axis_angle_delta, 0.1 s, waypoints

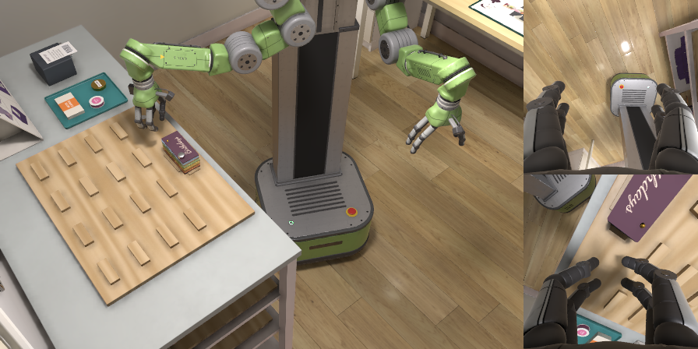R 120 -575 91, 0 1 -100, 88 -48 0, 31, tips 18 -24 147, 18 24 147, -18 23 147, -18 -23 147. L 394 235 98, 0 0 -100, 0 -100 0, 126, tips 18 74 147, 18 -74 147, -18 -74 147, -18 74 147. Base. Camera 1410 -466 1285, -64 11 -76, 20 98 -2

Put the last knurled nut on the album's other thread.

right position: -3.5 -2.0 -0.2; rotation: -0.01 0.01 1.00 24.0; thumb: 0.0 0.0 0.0; index: 0.0 0.0 0.0; middle: 0.0 0.0 0.0; ring: 0.0 0.1 0.0
left position: 0.0 0.0 0.0; rotation: 0.27 -0.94 0.22 0.1
base: 0.0 -0.1 0.0
